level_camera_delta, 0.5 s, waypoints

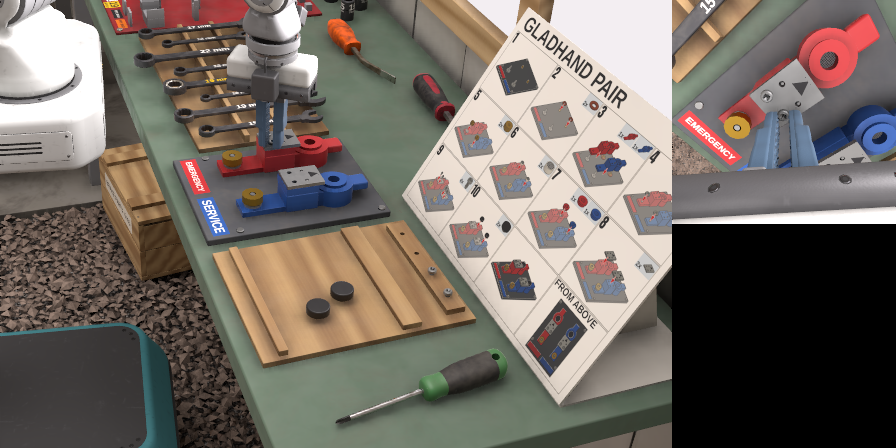R -49 708 1222, 0 100 0, 97 0 -22, 9. Base. Camera 775, 3 57 82, 100 -5 0

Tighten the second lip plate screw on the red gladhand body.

R498500499500514500515 B500500500
